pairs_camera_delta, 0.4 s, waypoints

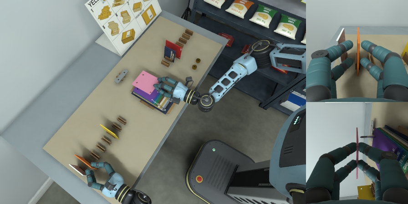R 24 -81 822, -87 -39 30, 10 46 88, 0, tips 19 -5 130, 19 7 131, -19 7 130, -19 -6 131. L -230 259 711, -83 -46 31, 55 -76 33, 13, tips 19 15 131, 19 -15 131, -19 -15 131, -19 14 131. Base. Camera 1674, -1 -41 -91

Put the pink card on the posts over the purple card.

R: position x=+0 y=+7 z=+10 rotation rx=-1.0 ry=+1.5 rz=-0.7 grip=+1 thumb thumb_x=+0 thumb_y=+26 thumb_z=-17 index index_x=+0 index_y=-38 index_z=-30 middle middle_x=+0 middle_y=-36 middle_z=-28 ring ring_x=+0 ring_y=+36 ring_z=-29 | L: position x=+0 y=+0 z=+0 rotation rx=+0.1 ry=+0.1 rz=-0.1 grip=+1 thumb thumb_x=+0 thumb_y=+1 thumb_z=+0 index index_x=+0 index_y=+0 index_z=+0 middle middle_x=+0 middle_y=+0 middle_z=+0 | base forward=+0 left=+0 turn_left=+0.0
